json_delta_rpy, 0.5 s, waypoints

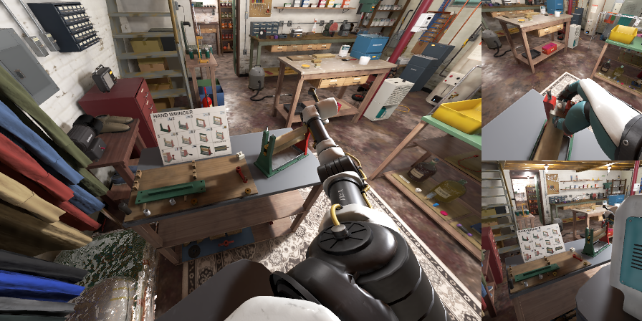R 479 -790 210, 53 -1 -85, -3 -100 -1, 30, tips 15 24 124, 23 69 125, 6 69 125, -10 43 56, -22 42 51. Base. Head -35 43. Camera 72 -60 674, 57 -41 -71, -57 -82 1

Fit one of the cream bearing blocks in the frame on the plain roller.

{"arm": {"position": {"x": 1.3, "y": 0.6, "z": -1.7}, "grip": 0.39, "thumb": {"thumb_x": -0.2, "thumb_y": -4.8, "thumb_z": 0.2}, "index": {"index_x": 0.3, "index_y": 4.7, "index_z": 0.5}, "middle": {"middle_x": 0.1, "middle_y": 4.5, "middle_z": 0.3}, "ring": {"ring_x": -0.5, "ring_y": -0.5, "ring_z": 0.6}, "little": {"little_x": 0.4, "little_y": 0.0, "little_z": 0.0}}, "base": {"forward": 0.4, "left": -0.1, "turn_left": 0.0}, "head": {"pan": 0.1, "tilt": 0.0}}
